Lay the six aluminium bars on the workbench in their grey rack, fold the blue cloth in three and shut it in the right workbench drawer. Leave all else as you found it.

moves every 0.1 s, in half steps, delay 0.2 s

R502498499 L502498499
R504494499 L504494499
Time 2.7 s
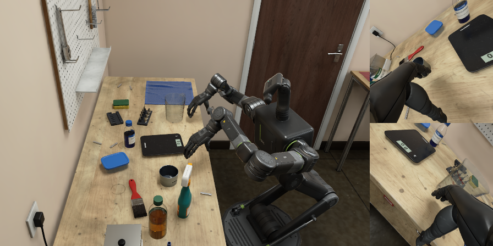C534 R535764657500600500406500466096t515488623i521606624m504606625r487607622l472604602e588763719 L527752556500600500594500534096t515512623i521394624m504394625r487393622l472396602e586717493

R504484499e499494498 L504484499e497502503
R504472499501500502500e499482498 L506470498501500502500e500500506
R504460499e504468499 L506460500e502490508
R506454498e507456502 L506454498e505478511
R504444499e507444504 L502444499e508468512
R502438499e505438505 L502440499e506466515
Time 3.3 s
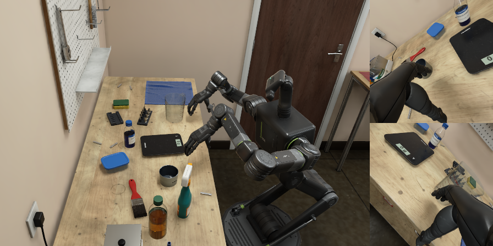C534 R535758657500600500406500466096t515488623i521606624m504606625r487607622l472604602e588757718 L528746556500600500594500534096t515512623i521394624m504394625r487393622l472396602e586715495

R499436498e505436505 L502438499e506464515
R501442498e507440504 L501444498e508464512
R501448498e509444504 L501450498e507462510
R502452499e509448504 L501452498e507462510
R501452498e509450504 L502454499e507464509
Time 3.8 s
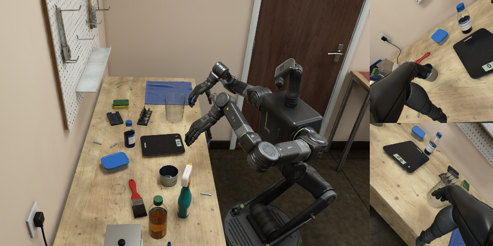C534 R535745657500600500406500466096t515488623i521606624m504606625r487607622l472604602e589743719 L528733556500600500594500534096t515512623i521394624m504394625r487393622l472396602e588707497

R501452498e507448504 L501452498e505464509
R501454498e507452504 L501456498e505466509
R501456498e507454502 L501456498e505466509
R501452498e507452502 L501456498e503464510
R501448498e505448503 L501450498e503464510
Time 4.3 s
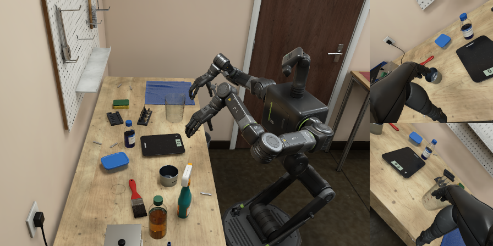C534 R535733657500600500406500466096t515488623i521606624m504606625r487607622l472604602e591730720 L528721556500600500594500534096t515512623i521394624m504394625r487393622l472396602e590698499

R501452498e505450503 L501454498e501466510
R501456498e504454501 L499456498e501468510
R501454498e504454501 L499456498e501468510
R499452498e502454501 L501454498e498466509
R499456498e502458499 L501458498e498470509
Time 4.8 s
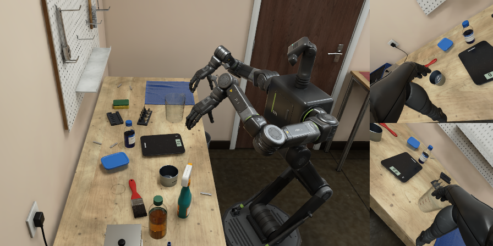C534 R535722657500600500406500466096t515488623i521606624m504606625r487607622l472604602e592716721 L528710556500600500594500534096t515512623i521394624m504394625r487393622l472396602e591690501

R501458498e502460499 L501458498e496474509
R501460498500500500500e501464498 L502462499e496478509
R501466498e501472498 L502468499e496484509
R501478498e501486498 L502480499e494496510
Le494506510
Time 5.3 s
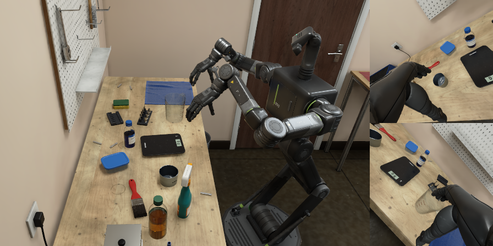C534 R535711657500600500406500466096t515488623i521606624m504606625r487607622l472604602e592705721 L528699556500600500594500534096t515512623i521394624m504394625r487393622l472396602e590683502

hold
hold
L503496497500500500500
L503496497
hold
